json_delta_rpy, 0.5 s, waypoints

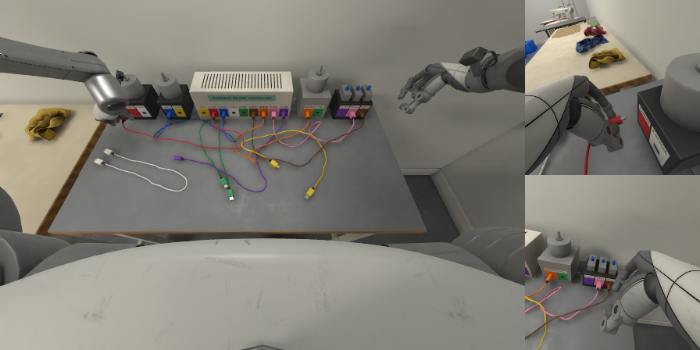R 530 -391 1049, 9 33 -94, 96 -27 0, 13, tips 16 30 122, 18 71 123, 7 47 80, -11 44 71. L 644 547 877, 40 2 -92, 5 -100 0, 1, tips 18 -39 121, 20 -64 123, 7 -48 68, -11 -47 60. Base. Head 0 62. Camera 119 1 1390, 47 0 -88, 0 -100 0

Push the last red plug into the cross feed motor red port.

{"right": {"position": {"x": -0.3, "y": -0.8, "z": -0.6}, "rotation": {"roll": 0.2, "pitch": 0.3, "yaw": -0.5}, "grip": 0.12, "thumb": {"thumb_x": 0.1, "thumb_y": 0.8, "thumb_z": -0.6}, "index": {"index_x": -0.2, "index_y": -0.9, "index_z": 0.0}, "middle": {"middle_x": 0.0, "middle_y": -0.4, "middle_z": -0.8}, "ring": {"ring_x": 0.0, "ring_y": 0.1, "ring_z": -0.6}}, "left": {"position": {"x": 16.0, "y": -6.0, "z": -22.0}, "rotation": {"roll": 0.1, "pitch": -0.4, "yaw": 0.0}, "grip": 0.00, "thumb": {"thumb_x": 2.0, "thumb_y": -9.0, "thumb_z": -3.0}, "index": {"index_x": 0.0, "index_y": 9.5, "index_z": -4.5}, "middle": {"middle_x": 0.0, "middle_y": 0.7, "middle_z": 0.7}, "ring": {"ring_x": 0.0, "ring_y": -0.1, "ring_z": 0.0}}, "base": {"forward": 0.0, "left": 0.4, "turn_left": 0.0}}
